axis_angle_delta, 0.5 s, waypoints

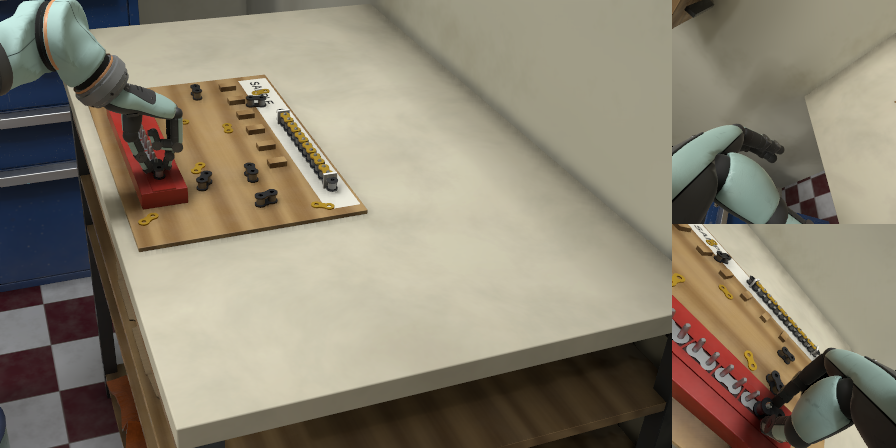R 330 -520 877, 2 -5 -100, 90 -44 4, 4, tips 12 26 105, 14 49 106, 5 37 57. L 466 -56 1175, 0 0 -100, -100 0 0, 81, tips 13 10 103, 18 -89 104, 3 -90 105. Camera -212 -1378 1426, 59 60 -54, 73 -69 4

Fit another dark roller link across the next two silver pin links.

right position: 1.5 -2.1 2.0; rotation: 0.03 0.01 -1.00 13.6; gripper: 1.1; thumb: 0.0 -0.4 0.0; index: -0.1 0.8 -0.1; middle: 0.0 -0.1 0.4
left position: 0.0 0.0 0.0; rotation: -0.64 -0.73 0.25 0.1
